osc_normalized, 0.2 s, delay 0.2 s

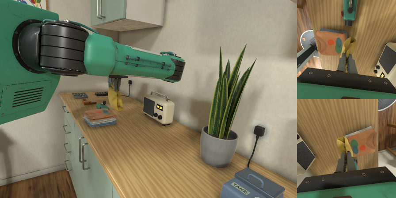R 615 -103 223, 10 10 -99, -72 70 0, 6. L 699 -14 221, -10 -10 -99, 72 -69 0, 6. Camera -289 -594 436, 92 30 -25, 33 -94 8

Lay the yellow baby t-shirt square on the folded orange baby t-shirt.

[0.023, 0.006, -0.005, 0.001, 0.001, 0.064, 0.92, -0.005, 0.023, -0.006, 0.004, -0.003, 0.060, 0.92]
